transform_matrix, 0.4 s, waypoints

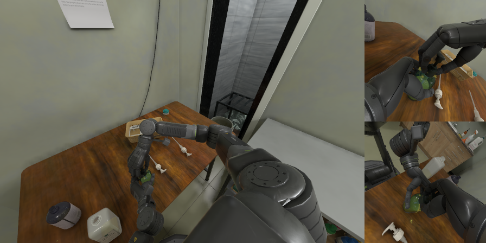R 405 -131 125, -1 -1 -100, -33 94 -1, 19, tips 15 34 122, 21 68 125, 4 67 124, -12 64 121, -27 66 109. L 411 -136 76, 57 -71 -42, -78 -62 0, 46, tips 17 -14 124, 21 -73 126, 4 -77 125, -13 -78 121, -27 -88 110. Base. Head -42 38. Camera 66 -59 674, 57 -53 -63, -67 -74 1
right matrix: -0.944 -0.331 -0.005 0.405 -0.331 0.944 -0.009 -0.131 0.008 -0.006 -1.000 0.125; gripper: 0.019; thumb: 0.015 0.034 0.122; index: 0.021 0.068 0.125; middle: 0.004 0.067 0.124; ring: -0.012 0.064 0.121; little: -0.027 0.066 0.109
left matrix: 0.258 -0.783 0.567 0.411 -0.330 -0.623 -0.710 -0.136 0.908 -0.004 -0.419 0.076; gripper: 0.046; thumb: 0.017 -0.014 0.124; index: 0.021 -0.073 0.126; middle: 0.004 -0.077 0.125; ring: -0.013 -0.078 0.121; little: -0.027 -0.088 0.110
base: 0.000 0.000 0.000
head: -0.732 0.664

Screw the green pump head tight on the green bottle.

right matrix: -0.866 0.500 -0.005 0.403 0.500 0.866 0.001 -0.132 0.005 -0.002 -1.000 0.125; gripper: 0.004; thumb: 0.020 0.065 0.107; index: 0.020 0.043 0.116; middle: 0.004 0.056 0.120; ring: -0.012 0.062 0.121; little: -0.027 0.064 0.109
left matrix: 0.258 -0.782 0.567 0.410 -0.328 -0.623 -0.710 -0.136 0.909 -0.003 -0.417 0.075; gripper: 0.032; thumb: 0.018 -0.042 0.118; index: 0.020 -0.055 0.121; middle: 0.004 -0.067 0.123; ring: -0.012 -0.074 0.121; little: -0.028 -0.089 0.110
